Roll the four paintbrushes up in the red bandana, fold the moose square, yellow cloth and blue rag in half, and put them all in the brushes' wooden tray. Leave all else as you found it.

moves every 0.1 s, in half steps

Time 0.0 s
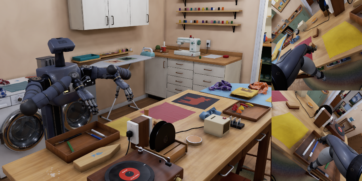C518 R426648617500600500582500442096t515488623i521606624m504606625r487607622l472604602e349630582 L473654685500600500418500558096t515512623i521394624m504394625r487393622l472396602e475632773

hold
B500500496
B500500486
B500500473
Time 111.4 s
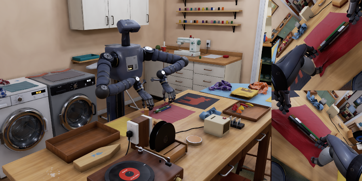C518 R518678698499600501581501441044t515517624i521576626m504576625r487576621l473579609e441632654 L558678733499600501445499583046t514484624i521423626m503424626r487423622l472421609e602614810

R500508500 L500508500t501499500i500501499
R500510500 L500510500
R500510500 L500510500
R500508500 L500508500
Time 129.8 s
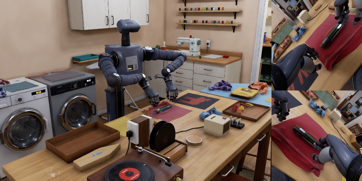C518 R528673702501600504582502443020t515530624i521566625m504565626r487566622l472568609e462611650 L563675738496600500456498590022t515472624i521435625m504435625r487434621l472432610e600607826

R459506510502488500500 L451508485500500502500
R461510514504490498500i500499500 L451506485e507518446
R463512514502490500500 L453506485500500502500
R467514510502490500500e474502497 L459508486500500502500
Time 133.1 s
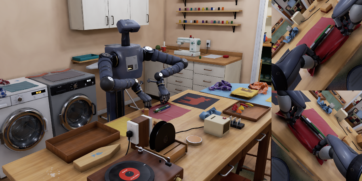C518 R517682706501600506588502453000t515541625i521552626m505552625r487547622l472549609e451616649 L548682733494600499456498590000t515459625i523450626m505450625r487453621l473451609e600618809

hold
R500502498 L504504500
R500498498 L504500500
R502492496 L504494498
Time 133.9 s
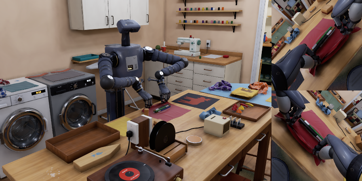C518 R518678705501600506588502453000t515541625i521552626m505552625r487547622l472549609e451614648 L549679732494600500456498590000t515458625i522451625m506449625r487453621l473451609e601616809

R507480490500500498500 L508484494498500498500
R509482490498500498500e502482496 L508486494
R509484490 L508486494498500498500
R509484488498500498500 L508488494
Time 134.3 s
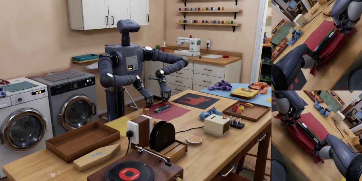C518 R520675703502600505588501453000t515541625i521552626m505552625r487547622l472549609e451610647 L550676731494600498456499590000t515458625i522451625m506449625r487453621l473451609e601615809

R509484488496500498500 L508488494498500498500
R509486488496500498500 L508490492498500496500
R509488488 L508492494498500496500
R509492488498500498500 L508492494498500498500
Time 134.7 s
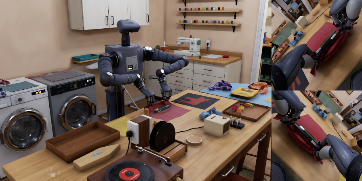C518 R523671701504600504588498453000t515541625i521552626m505552625r487547622l472549609e451608647 L552674729497600497456502590000t515458625i522451625m506449625r487453621l473451609e602614808

R507494490 L506494496498500498500
R504494492498502498500 L504496496498500498500
R502496494 L504498498
R500498496498500500500
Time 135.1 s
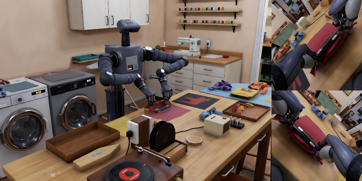C518 R524670700505600502588497453000t515541625i521552626m505552625r487547622l472549609e451608647 L553673728497600496456503590000t515458625i522451625m506449625r487453621l473451609e602613808

L502498500
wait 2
R502500496 L502500498
R504498492502500502500 L506498496502500502500
R507496488504500504500 L508498494e504484498
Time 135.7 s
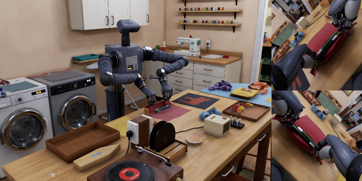C518 R525670699505600503588497453000t515541625i521552626m505552625r487547622l472549609e451607647 L553673728497600496456502590000t515458625i522451625m506449625r487453621l473451609e602613808

R511496487504500504500 L510496493504500502500e504484496
R513496485504498504500 L513498491506500504500e502488496
R513498483506498506500 L515498489508498506500
R513498483508498508500 L517498487510498509500
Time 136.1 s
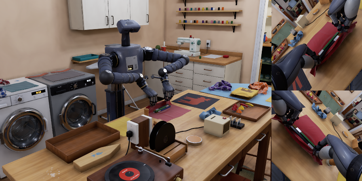C518 R527670696501600507589503454000t515541625i521552626m505552625r487547622l472549609e450605646 L556672726493600500456497590000t515458625i522451625m506449625r487453621l473451609e603610807

R515498481510500509500e502476498 L517498487510498509500
R517498481510500509500e504478498 L517500489510498509500
R515500483509498511500 L517502489510498509500
R515504483509498511500 L517502487512498509500
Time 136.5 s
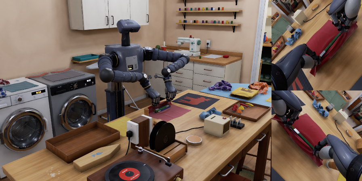C518 R530670694495599513588511455000t515541625i521552626m505552625r487547622l472549609e451601646 L558672723487599506455489589000t515458625i522451625m507449626r487453621l473451609e603607805

R515506481511500511500 L515504487511498511500
R513506481511500513500 L515506487511498511500
R513508483511500513500 L515506487511498511500
R513510483511500513500 L515506489513498513500
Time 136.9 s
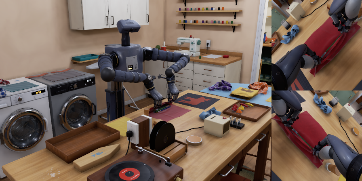C518 R533671690485596522587524457000t515542625i521552626m505552625r487547622l472549609e453600646 L561673720478596515455476586000t515458625i522451625m507449626r487453621l473451609e603606802

R513510485511500513500 L513506491513498513500
R513512485511502513500 L513508489511498511500
R513514485509502513500 L515510489511498511500
R511516487509500511500 L513510491511498511500
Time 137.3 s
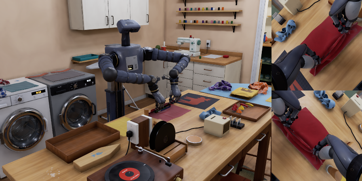C518 R536674687476592531584536459000t515542625i521552626m505552625r487547622l472549609e457601647 L564675718469592523456464583000t516458625i522451625m507449626r487453621l473451609e603606799

R509516488509502511500 L512512493512498509500
R507516490510502509500e514500503 L510512493510500509500
R506516492508500508500e514502503 L508510494508500508500e499498488
R504514492506500506500 L506510496508500506500
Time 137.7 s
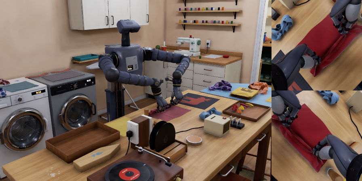C518 R538677686471588537581543461000t515542625i521552626m505552625r487547622l472549609e460602648 L565677716463588529459457580000t516458625i522451625m507449626r487453621l473451609e603607796

R502512494504500506500 L506512498506500504500
R502510496 L504512500504500502500
R502508496502502502500 L502512502504500502500
R500504498
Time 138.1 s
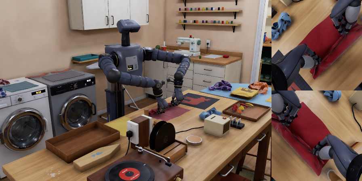C518 R539679685468586539579547461000t515542625i521552626m505552625r487547622l472549609e461603648 L566678715460586532460452578000t516458625i522451625m507449626r487453621l473451609e602607794

R498500498500500502500
hold
hold
hold
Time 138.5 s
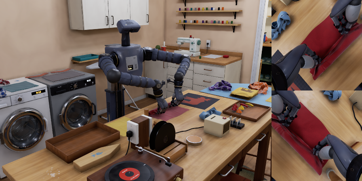C518 R539680685467586540579548461000t515542625i521552626m505552625r487547622l472549609e462603649 L566679715459586532460452578000t516458625i522450625m507449626r487453621l473451609e602607794

Rt505534482i498480490m500490495r500501500l500501500 Lt504466482i496518491m498510494r500499500l500499501
Rt503520490i499490495m499497497r500506500l499506501 Lt502480490i498509496m498504496r500494501l499494501
Rt501500498i500504499m499506500r499516502l499514501 Lt500501498i499494500m499493499r499487501l500491500
Rt500489500i500510500m499510500r500511500l500514500 Lt500514501i499491500m500490500r500486500l500487500
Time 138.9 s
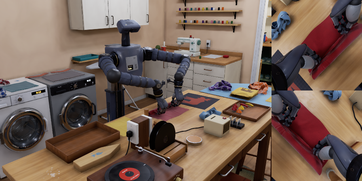C518 R538680685467586539579548461000t514542624i522554626m504554625r487554622l471556610e462603649 L566679716460586532460452578000t515455623i523448626m504446625r487447622l472446609e602607794

R500500500t501487501i499511500m500510501r501507499 Lt500516501i498487500m500490500r501490500l500491500
Rt500489501r501504499l501504499 Lt500512501i499490500l500493500
Rt500496500i500502500m500502500 Lt500504500i499496500m500498500r500498500
Rr500503500
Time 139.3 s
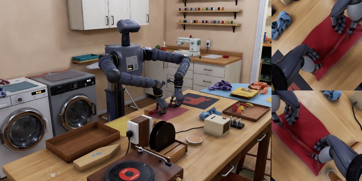C518 R538680685467586539579548461019t515530624i521564626m504563625r488562622l472565609e462603649 L566679716460586532460452578019t515470624i521436625m504437625r488437622l472436609e602607794

Rt500501500 Lt500499500i500501500
hold
R500498500
R500496500 L500498500
R502494498 L502496498
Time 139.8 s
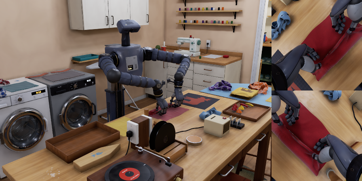C518 R539679685467586539579548461017t515531624i521563626m504563625r488564622l472565609e462603649 L566679716460586532460452578017t515469624i521437625m504437625r487437622l472435609e602607794

R504492496 L504492496
R504488494 L504490494
R506486494 L506490494
R506486492500500498500 L506488494500500498500
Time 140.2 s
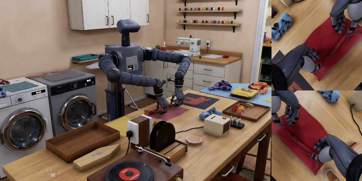C518 R540677684467586539579548461017t515531624i521563626m504563625r488564622l472565609e462602648 L567677715460586532460452578017t515469624i521437625m504437625r487437622l472435609e602606794

R506486494498500496500 L508488492498500496500
R506486492496500496500 L508488492496500496500
R506488492494500496500 L508488492494500496500
R506488492494500494500 L510488493494500494500
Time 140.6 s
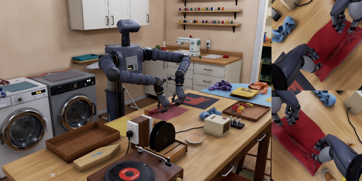C518 R541674682470588537580545460017t515531624i521563626m504563625r488564622l472565609e462601648 L569674713462588530459455579017t515469624i521437625m504437625r487437622l472435609e603605794

R508488492494500494500 L510488493492500494500
R508488492492500494500 L508488492492500494500
R506488494492500492500 L506488492492500494500
R504490494492500492500 L508488492492500492500
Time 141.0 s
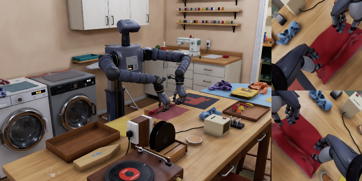C518 R543671680475591532583538458017t515531624i521563626m504563625r488564622l472565609e461599648 L572672711467591525456462581017t515469624i521437625m504437625r487437622l472435609e603604795

R504490494492500494500 L508490494492500492500
R504492494494500496500 L506492494494500494500
R504494494494500496500 L506494496496500496500
R504494494494500496500 L506494496496500496500
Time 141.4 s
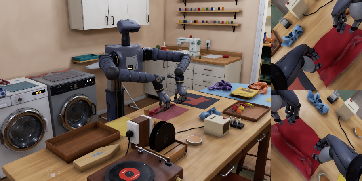C518 R544670679479594528584532456017t515531624i521563626m504563625r488564622l472565609e460598648 L573670710472594521455468583017t515469624i521437625m504437625r487437622l472435609e603603795

R502496496496500496500 L504496496496500496500
L502496498
hold
hold
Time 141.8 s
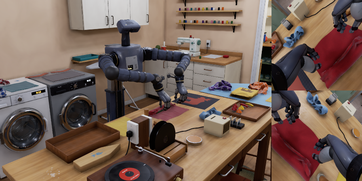C518 R545669678481595526585530456017t515531624i521563626m504563625r488564622l472565609e459598648 L574669709473594519454470584017t515469624i521437625m504437625r487437622l472435609e603603796

hold
R502500496498500498500 L502502496498498498500
R507502490494500496500e502492500 L507504490494498494500
R509506486490500493500 L511508485492500492500
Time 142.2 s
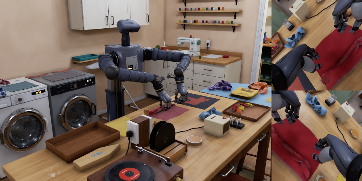C518 R546670677483596523585526455017t515531624i521563626m504563625r488564622l472565609e460598648 L575670707476596517453474584017t515469624i521437625m504437625r487437622l472435609e603603795

R511510483488502491500 L515510481493500490500
R513516481489502489500 L517514479491498487500
R513520477487500487500 L517520477487498485500e498504492
R513524477487500487500 L517524477487500485500e497512490
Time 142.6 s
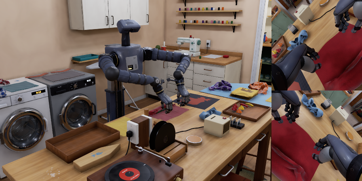C518 R549674672491599514587515453017t515531624i521563626m504563625r488564622l472565609e459599648 L580674702486599509450485585017t515469624i521437625m504437625r487437622l472435609e603605794

R513526479489502489500 L517526479489500487500e496520494
R511526485491502489500 L513528485490500491500e496520496
R511526489492500492500 L511528489492500496500
R507526490496500494500 L506524492494500496500
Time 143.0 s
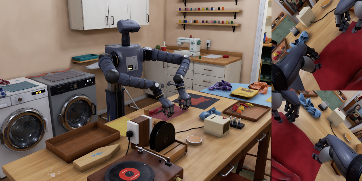C518 R552680668498600508587506451017t515531624i521563626m504563625r488564622l472565609e459604648 L583680699492600503449494586017t515469624i521437625m504437625r487437622l472435609e602609792

R504520494498500496500 L504520494494500498500
R500516496498500496500 L502516496
R500512498 L502510498498498498500
L500506500
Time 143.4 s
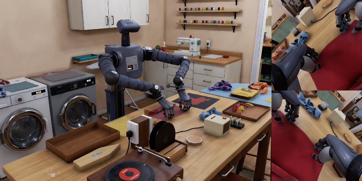C518 R552682667501600507587503451017t515531624i521562626m504562625r488564622l472565609e459607648 L583682698493600500449497586016t515469624i521438625m504438625r487437622l472435609e601611792

L500506502500500500500
hold
Rm500501501 Li500499500m500498501
Rt500504500i500496500m500497501r500496500l500496500 Lt500496500i500504500m500502501r500505500l500505500
Rt500505500i500495500m500496501r500495500l500495500 Lt500495500m500503501r500506500
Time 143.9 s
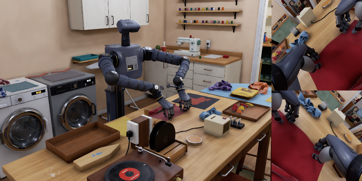C518 R553682667501600507587503451015t515532624i521562626m504562625r488563622l472564609e459607648 L583682698493600499449497586015t515468624i521438625m504439625r487438622l472436609e601611792

R500506500t500505500i500494500m500496501r500495500l500495500 Lt500495500i500505500m500504501r500506500l500506500
Rt500504500i500494500m500496500r500495500l500495500 L500506502t500495500i500505500m500504501r500506500l500506500
Rt500504500i500494500m500496501r500495500l500495500 Lt500495500i500505500m500504501r500506500l500506500
Rt500504500i500494499m500496500r500495500l500495500 Lt500495500i500505500m500504501r500506500l500506500
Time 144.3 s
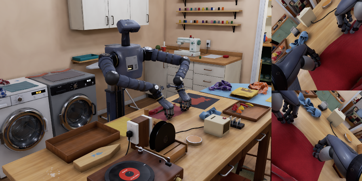C518 R553682667501600507587503451002t515537624i521554626m504555625r488556622l472557609e459607648 L583682698493600499449497586002t515462625i521445626m504445625r487446622l472444610e601611792

Rt500504500i500494499m500496500r500494500l500495500 Lt500495500i500506500m500504501r500506499l500506500
Rt500505500i500495499m500496501r500494500l500495500 Lt500495500i500506499m500504500r500505499l501505500
Rt500506500i500496499m500496501r500494500l500495500 Lt500494500i500506499m500504501
Rt500507500m500496501 Lm500504500
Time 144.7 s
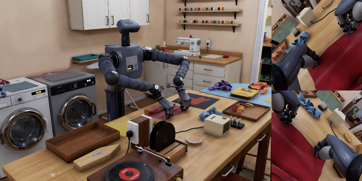C518 R553682667501600507587503451000t515540625i522550626m504550625r488549622l472551609e459607648 L583682697493600499449497586000t515459626i521449626m504450625r487453621l473451610e601611792

Ri499498499m499500500l501498500 Lt501485495i499509497m500503499
Rt501517493i498491496m500497498 Lt503469487i498516493m500508496
Rt503531486i498482492m501492496 Lt505459479i497521489m501510494
R498504498t505539480i497477489m501489495 L502504502m501510495
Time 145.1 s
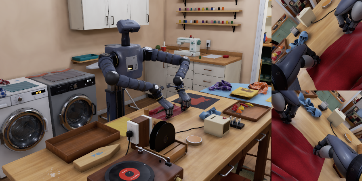C518 R553682667501600507587503451000t514545625i520552626m504549625r488547622l473549609e459607648 L583682698493600499449497586000t513455625i521450625m503453625r487453621l473451610e601611792

R498498500t506536481 L502500502
R496492502500500500500 L500492504500500500500t507466482
R498486502498500498500 L498486504498500500500
R496482504 L496480504498500498500
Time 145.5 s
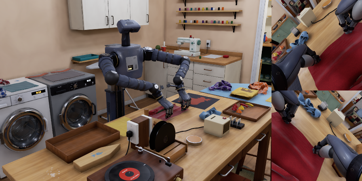C518 R552681667501600507587503451000t517546625i523552626m508547625r488547622l473549609e458606648 L583681698493600499449497586000t513450623i522450626m502453625r487453621l473451610e602611793

R494478506498500498500t503535481 L494478506498500498500
R494478506498500496500 L494480506496500498500
R494482506e494488498 L494482506t502507501i499500500m502497500r500496500l500496500
R494486506498500498500t499497500i498499499m497504500r500504500l500504500 L494484506498500500500
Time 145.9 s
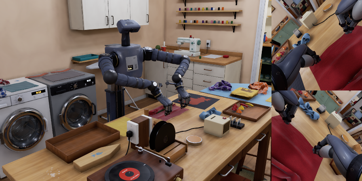C518 R551676668503600505587500451000t516546625i523551626m507547625r488547622l473549609e456604647 L582677699495600497449500586000t513451624i522449626m503452625r487452621l473450609e602609795

R496488506 L496486506498500498500t501506500i499500500m501497501
R496490504500500498500t499500499i498497499m497502500 L496490504498500498500t500500499i500504499m500499501
R496492504t500513494i499491497m499498499 L496494502i500503499m499498501
Rt501511495i499493497m500498499 L498496502t500500499
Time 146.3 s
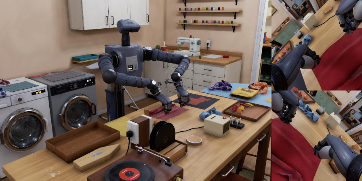C518 R550674669505600505587498451000t515543625i521552626m504549625r488550622l473553609e455603647 L581674700496600496449501586000t514455623i522448626m504452625r487449621l473447610e602609796

R500498502t500503499i500497499m500501500 L500498502t500501500i500501500
Rt500501499 Lt500501500
R500500500t500502499 Lt500499500i500501500
Lt500499499
Rt500504499
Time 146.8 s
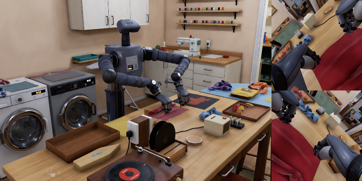C518 R550674670505600505587498451000t515543624i522552626m504550625r488551622l473553609e455603647 L581674700496600496449501586000t514456623i522449626m503450625r487449621l473447610e602609796

Rm500499500 Lt500500499
Lt500499499
Rt500503499 Lt501498499
hold
hold
Rt500503499
hold
hold
Lm500501500
hold
Ri499498499
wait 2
Ri500497499 Lm501501500
hold
Lt500498499m501501499
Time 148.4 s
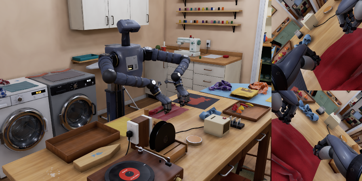C518 R550674670505600505587498451000t515543624i522552626m504549625r488551622l473553609e455603647 L581674700496600496449501586000t514457622i522449626m504451626r487449621l473447610e602609796

hold
hold
hold
hold
hold
hold
hold
hold
hold
hold
hold
hold
hold
hold
Lt501498499
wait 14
Li501500500
hold
hold
Li500499500
hold
hold
hold
Rt500503498
hold
Ri500498499 Lt500498499i501497501
